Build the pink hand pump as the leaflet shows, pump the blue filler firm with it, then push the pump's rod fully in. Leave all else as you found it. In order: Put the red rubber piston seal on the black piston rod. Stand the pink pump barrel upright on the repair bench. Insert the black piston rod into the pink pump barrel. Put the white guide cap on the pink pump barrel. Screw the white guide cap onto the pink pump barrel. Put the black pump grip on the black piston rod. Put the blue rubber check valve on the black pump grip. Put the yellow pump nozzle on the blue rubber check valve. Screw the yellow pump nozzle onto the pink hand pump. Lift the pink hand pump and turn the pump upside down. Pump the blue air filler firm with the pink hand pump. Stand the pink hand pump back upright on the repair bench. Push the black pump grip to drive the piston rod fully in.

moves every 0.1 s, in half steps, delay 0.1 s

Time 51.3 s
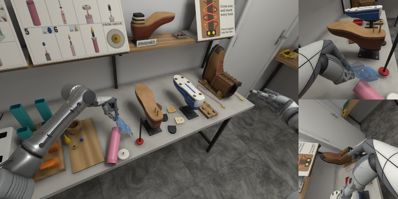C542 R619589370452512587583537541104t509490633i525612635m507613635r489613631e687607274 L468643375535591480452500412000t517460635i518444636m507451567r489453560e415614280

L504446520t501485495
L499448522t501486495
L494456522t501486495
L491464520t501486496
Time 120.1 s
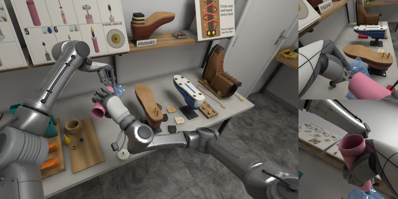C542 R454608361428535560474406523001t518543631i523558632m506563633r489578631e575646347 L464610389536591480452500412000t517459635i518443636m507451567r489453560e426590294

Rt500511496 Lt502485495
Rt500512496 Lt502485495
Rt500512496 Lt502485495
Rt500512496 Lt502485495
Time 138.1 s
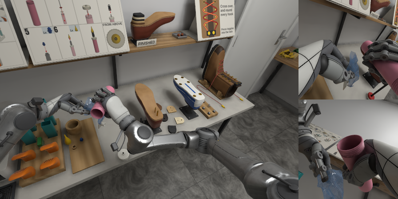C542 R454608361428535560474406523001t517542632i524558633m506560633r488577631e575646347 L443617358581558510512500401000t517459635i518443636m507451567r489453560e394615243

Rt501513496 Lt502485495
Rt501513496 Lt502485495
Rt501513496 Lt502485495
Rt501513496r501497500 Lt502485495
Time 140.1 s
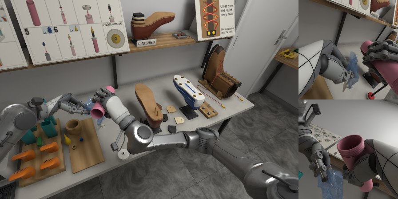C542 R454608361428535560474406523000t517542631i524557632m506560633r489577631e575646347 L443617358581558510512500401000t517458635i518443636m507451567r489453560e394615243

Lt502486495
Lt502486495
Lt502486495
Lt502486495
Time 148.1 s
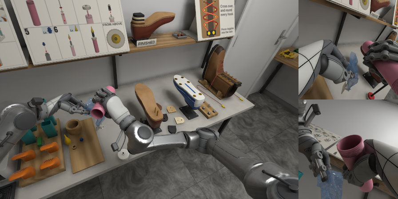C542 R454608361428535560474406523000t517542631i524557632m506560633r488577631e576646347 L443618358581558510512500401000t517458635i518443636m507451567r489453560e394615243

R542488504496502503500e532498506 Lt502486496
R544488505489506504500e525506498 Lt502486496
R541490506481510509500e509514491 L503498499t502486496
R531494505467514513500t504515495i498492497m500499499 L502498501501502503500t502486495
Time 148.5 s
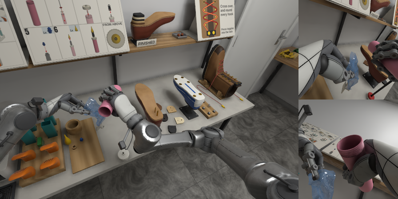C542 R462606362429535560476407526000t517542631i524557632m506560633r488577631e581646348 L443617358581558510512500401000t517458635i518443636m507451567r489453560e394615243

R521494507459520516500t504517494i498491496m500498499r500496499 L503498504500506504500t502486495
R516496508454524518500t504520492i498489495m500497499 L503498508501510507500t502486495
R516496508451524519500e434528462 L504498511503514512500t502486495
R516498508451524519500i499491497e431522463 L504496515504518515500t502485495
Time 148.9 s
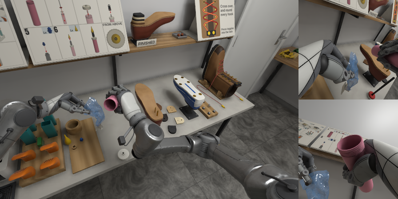C542 R467605364431544558491416553000t518543631i523556632m506558632r488577631e575652343 L443618359580560507509501400000t517459635i518443636m507451567r489453560e395615246

R516496508451526519500e427516464 L504494515505520518500t502485495
R515498507450526518500e430500474 L505496518505520518500t502485495
R515496507449524520500e439484489 L503496517504520520500t502485495
R516496508451524519500e439486485 L505496518504520520500t502485495
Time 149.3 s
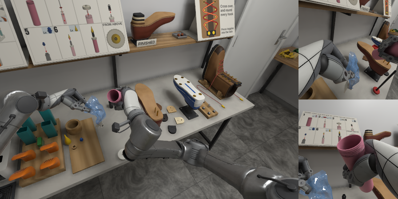C542 R470606365434554552512440579000t518543631i523557632m506557632r488576631e561655336 L443618362573569499495504400000t517459635i518443636m507451567r489453560e397612253

R515498509451526519500i499489496e431492472 L505494518504520520500t502485495
R515496507450526518500e429490467 L505496518504522520500t502485495
R515498507452524517500 L503496517504522520500t502485495
R515498507457520515500 L506496516503520517500t502485495
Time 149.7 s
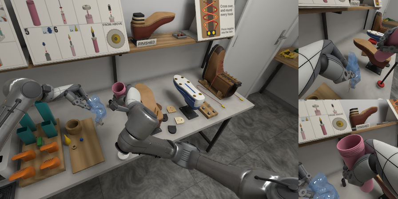C542 R472606367433561542533474591000t518543631i523556632m506557632r488576631e549653331 L443618366562578490479505402000t517459635i518443636m507451567r489453560e400608262

R513498506465518513500 L508496517503520517500t502485495
R509496504476514509500e453494469 L508496517504520520500t502485495
R506498501485508504500e462500467 L506496516504520520500t502485495
Rt503516494i500491496m500501500 L506496516505522518500t502485495
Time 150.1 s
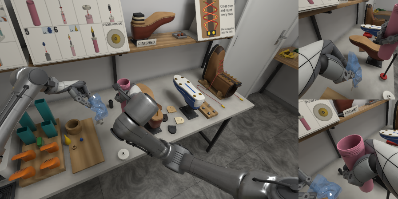C542 R474606368431564534545501589000t518543631i523556632m506557632r488576631e538651325 L443618369550585484464504407000t517459635i518443636m507451567r489453560e405603271

Rt502510497i500494498m500502501r500497500 L506496516505520518500t502485495
L507498514503518517500t502485495
L506496511502514514500t502485495
L504496506502510510500t502485495
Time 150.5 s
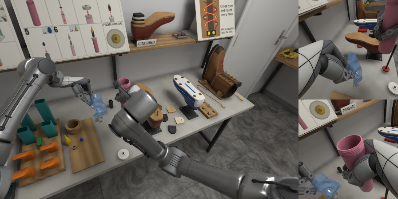C542 R475606368432565533546503589000t517542631i524557632m506559633r488576631e535651323 L443618373537591480450501413000t517459635i518443636m507451567r489453560e410598278

L504498502502506505500t502485495
Lt502485495
Lt502485495
R504498500499500502500 L503498499t502485495
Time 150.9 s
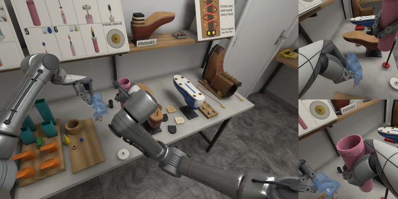C542 R474606368432565533546503589000t517542631i524557632m506559633r488576631e535651323 L443618374532593480446500416000t517459635i518443636m507451567r489453560e412597280

Lt502485495
Lt502485495
Lt502485495
Lt502485495
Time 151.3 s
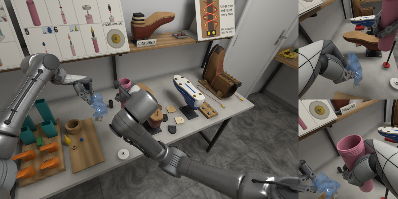C542 R475606368431565533546504589000t517542631i524557632m506559633r488576631e535651323 L443618374532593480446500416000t517459635i518443636m507451567r489453560e412597280

Lt502485495
Lt502485495
Lt502485495
Lt502485495
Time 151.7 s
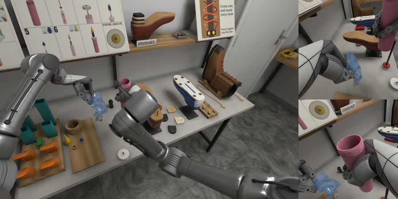C542 R475606368431565533546504589000t517542631i524557632m506559633r488576631e535651323 L443618374532593480446500416000t517459635i518443636m507451567r489453560e412597280

Lt502485495
Lt502485495
Lt502485495
Lt502485495
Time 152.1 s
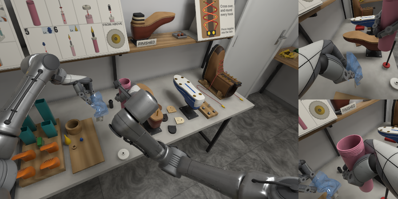C542 R475606368431565533546504589000t517542631i524557632m506559633r488576631e535651323 L443618374532593480446500416000t517459635i518443636m507451567r489453560e412597280

Lt502485495
Lt502485495
Lt502485495
Lt502485495
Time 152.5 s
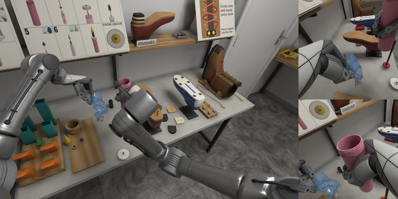C542 R475606368431565533546504589000t517542631i524557632m506559633r488576631e535651323 L443618374532593480446500416000t517459635i518443636m507451567r489453560e412597280

Lt502485495
Lt502485495
Lt502485495
Lt502485495
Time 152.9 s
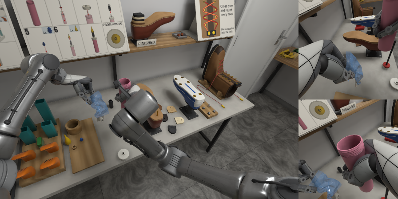C542 R475606368431565533546504589000t517542631i524557632m506559633r488576631e535651323 L443618374532593480446500416000t517459635i518443636m507451567r489453560e412597280

Lt502485495
Lt502485495
Lt502485495
Lt502485495
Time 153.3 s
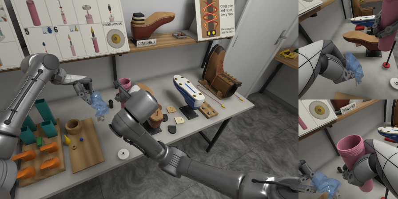C542 R475606368431565533546504589000t517542631i524557632m506559633r488576631e535651323 L443618374532593480446500416000t517459635i518443636m507451567r489453560e412597280

Lt502485495
Lt502485495
Lt502485495
Lt502485495
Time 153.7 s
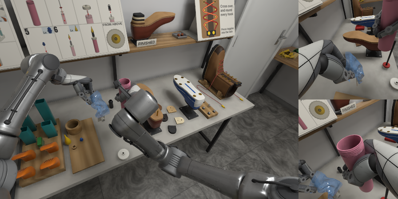C542 R475606368431565533546504589000t517542631i524557632m506559633r488576631e535651323 L443618374532593480446500416000t517459635i518443636m507451567r489453560e412597280

Lt502485495
Lt502485495
Lt502485495
Lt502485495
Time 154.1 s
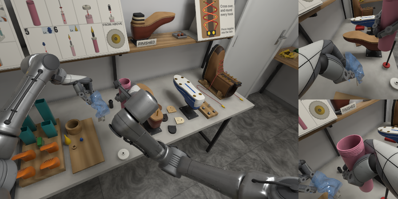C542 R475606368431565533546504589000t517542631i524557632m506559633r488576631e535651323 L443618374532593480446500416000t517459635i518443636m507451567r489453560e412597280

Lt502485495
Lt502485495
Lt502485495
Lt502485495
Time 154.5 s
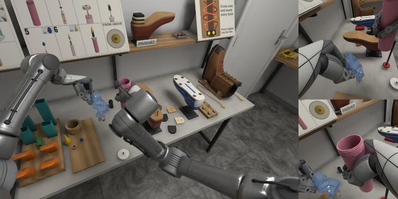C542 R475606368431565533546504589000t517542631i524557632m506559633r488576631e535651323 L443618374532593480446500416000t517459635i518443636m507451567r489453560e412597280

Lt502485495
Lt502485495
Lt502485495
Lt502485495
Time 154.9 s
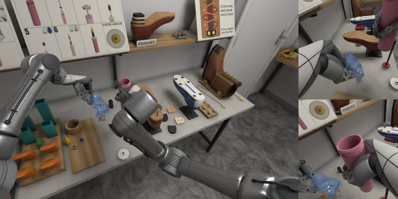C542 R475606368431565533546504589000t517542631i524557632m506559633r488576631e535651323 L443618374532593480446500416000t517459635i518443636m507451567r489453560e412597280

Lt502485495
Lt502485495
Lt502485495
Lt502485495
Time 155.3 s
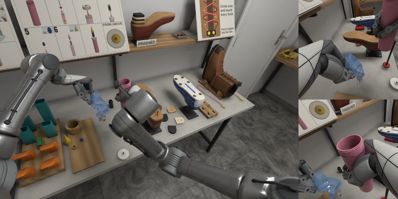C542 R475606368431565533546504589000t517542631i524557632m506559633r488576631e535651323 L443618374532593480446500416000t517459635i518443636m507451567r489453560e412597280

Lt502485495
Lt502485495
Lt502485495
Lt502485495
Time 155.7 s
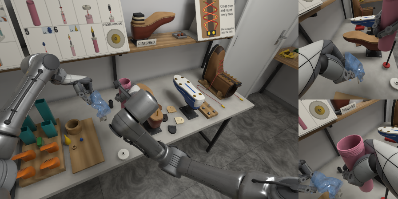C542 R475606368431565533546504589000t517542631i524557632m506559633r488576631e535651323 L443618374532593480446500416000t517459635i518443636m507451567r489453560e412597280

Lt502485495
Lt502485495
Lt502485495
Lt502485495
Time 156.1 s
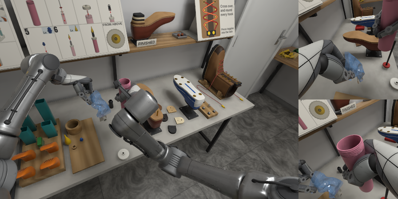C542 R475606368431565533546504589000t517542631i524557632m506559633r488576631e535651323 L443618374532593480446500416000t517459635i518443636m507451567r489453560e412597280

Lt502485495
Lt502485495
Lt502485495
Lt502485495
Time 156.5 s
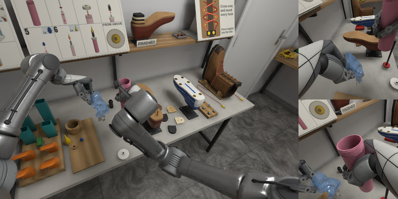C542 R475606368431565533546504589000t517542631i524557632m506559633r488576631e535651323 L443618374532593480446500416000t517459635i518443636m507451567r489453560e412597280

Lt502485495
Lt502485495
Lt502485495
Lt502485495
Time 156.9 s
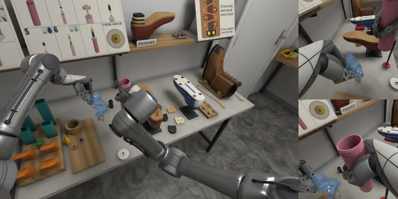C542 R475606368431565533546504589000t517542631i524557632m506559633r488576631e535651323 L443618374532593480446500416000t517459635i518443636m507451567r489453560e412597280

Lt502485495
Lt502485495
Lt502485495
Rt501511497r501496499 Lt502485495
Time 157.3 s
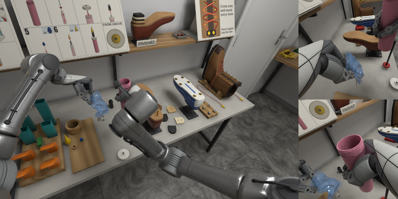C542 R475606368431565533546504589000t517542631i524557632m506559633r488576631e535651323 L443618374532593480446500416000t517459635i518443636m507451567r489453560e412597280

Lt502485495
Lt502485495
Lt502485495
Lt502485495
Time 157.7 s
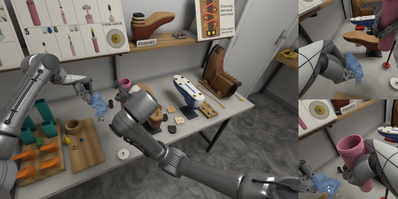C542 R475606368431565533546504589000t517542632i524557632m506559633r489576631e535651323 L443618374532593480446500416000t517459635i518443636m507451567r489453560e412597280

Lt502485495
Lt502485495
Lt502485495
Lt502485495
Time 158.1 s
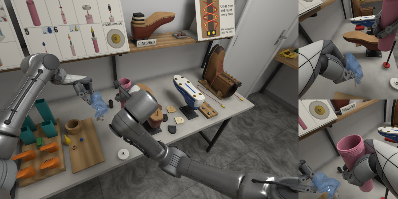C542 R475606368431565533546504589000t517542632i524557632m506559633r489576631e535651323 L443618374532593480446500416000t517459635i518443636m507451567r489453560e412597280

Lt502485495
Lt502485495
Lt502485495
Lt502485495
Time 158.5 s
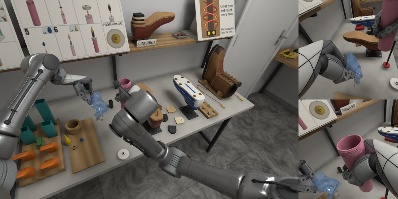C542 R475606368431565533546504589000t517542632i524557632m506559633r489576631e535651323 L443618374532593480446500416000t517459635i518443636m507451567r489453560e412597280

Lt502485495
Lt502485495
Lt502485495
Lt502485495
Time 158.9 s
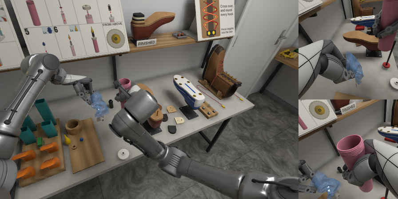C542 R475606368431565533546504589000t517542632i524557632m506559633r489576631e535651323 L443618374532593480446500416000t517459635i518443636m507451567r489453560e412597280

Lt502485495
Lt502485495
L504498497t502485495
L506502496t502485495
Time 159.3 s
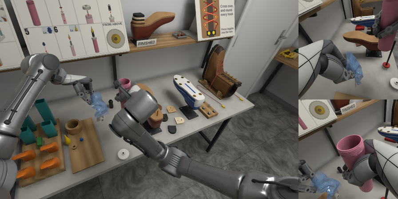C542 R475606368431565533546504589000t517542632i524557632m506559633r489576631e535651323 L443618374532593480446500416000t517459635i518443636m507451567r489453560e412597280

L511508494t502485495
L519516493501500503500t502485495
L525524489t502485495
L528532487503500504500t502485495
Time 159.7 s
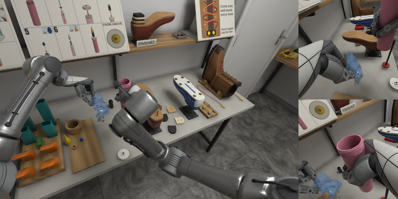C542 R475606368431565533546504589000t517542632i524557632m506559633r489576631e535651323 L445621373531593480446500416000t517459635i518443636m507451567r489453560e411600279

L530536488t502485495
L527538490501498503500t502485495
L523538493502496501500t502485495
R503498499 L514538498502494501500t502485495
